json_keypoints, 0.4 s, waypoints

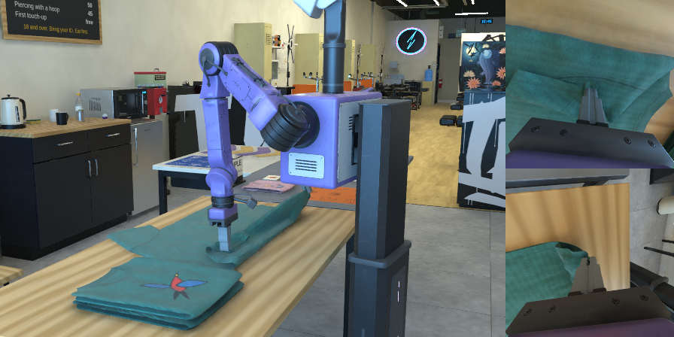R 282 -305 899, -38 -7 -92, -91 -16 39, 4. L 290 200 822, -5 -1 -100, -18 98 0, 0. Base. Camera -634 1476 1346, 54 -82 -18, -84 -54 0
{"right": {"points": [327.8, -297.4, 1010.0, 293.0, -303.5, 894.7, 271.6, -307.4, 903.8]}, "left": {"points": [295.4, 201.1, 942.1, 288.1, 210.2, 822.2, 291.7, 190.5, 822.2]}, "base": [0.0, 0.0, 0.000]}

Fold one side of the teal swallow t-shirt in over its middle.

{"right": {"points": [315.9, -295.9, 1000.3, 276.0, -303.2, 886.7, 254.9, -307.0, 896.8]}, "left": {"points": [295.6, 201.1, 941.3, 288.0, 211.9, 821.4, 292.1, 188.8, 821.4]}, "base": [0.2, 0.0, 0.001]}
